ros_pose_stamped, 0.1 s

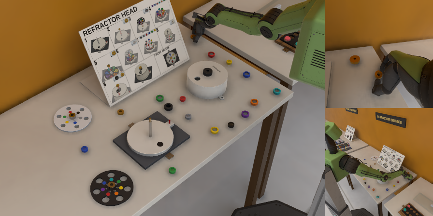R 665 -406 -1, 26 22 -94, 51 -86 -6, 21, tips 17 22 106, 17 72 107, 6 44 74, -10 40 66. Base. Camera -100 1177 1286, 36 -62 -70, -86 -51 1
pose: {position: {x: 0.6648, y: -0.4061, z: -0.0009}, orientation: {x: -0.950, y: -0.258, z: -0.158, w: 0.076}}
gripper: {position: 0.0205}
thumb: {thumb_x: 0.0168, thumb_y: 0.0221, thumb_z: 0.1061}
index: {index_x: 0.0168, index_y: 0.0718, index_z: 0.1072}
middle: {middle_x: 0.0060, middle_y: 0.0435, middle_z: 0.0740}
ring: {ring_x: -0.0099, ring_y: 0.0404, ring_z: 0.0658}
base: {forward: 0.0000, left: 0.0000, turn_left: 0.000}

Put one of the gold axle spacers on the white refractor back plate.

pose: {position: {x: 0.6649, y: -0.4062, z: -0.0060}, orientation: {x: -0.950, y: -0.259, z: -0.158, w: 0.076}}
gripper: {position: 0.0208}
thumb: {thumb_x: 0.0172, thumb_y: 0.0218, thumb_z: 0.1065}
index: {index_x: 0.0168, index_y: 0.0719, index_z: 0.1073}
middle: {middle_x: 0.0060, middle_y: 0.0432, middle_z: 0.0741}
ring: {ring_x: -0.0099, ring_y: 0.0405, ring_z: 0.0662}
base: {forward: 0.0001, left: 0.0000, turn_left: 0.000}
